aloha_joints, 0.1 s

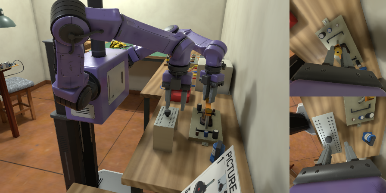R joints 164 26 35 113 -7 -85 159, 414 -150 982, 0 0 -100, 100 -3 0, 43. L joints 120 22 68 83 88 102 71, 535 73 928, 0 0 -100, 75 -66 0, 24. Torso joints 608. Base. Camera 492 -858 1329, -24 88 -41, 96 27 1
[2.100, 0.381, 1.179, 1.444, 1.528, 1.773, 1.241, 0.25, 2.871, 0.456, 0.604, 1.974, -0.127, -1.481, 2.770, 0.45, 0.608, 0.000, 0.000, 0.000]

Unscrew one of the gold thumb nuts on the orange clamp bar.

[2.096, 0.381, 1.185, 1.443, 1.518, 1.779, 1.852, 0.00, 2.871, 0.456, 0.604, 1.973, -0.127, -1.481, 2.770, 0.45, 0.608, 0.000, 0.000, 0.000]
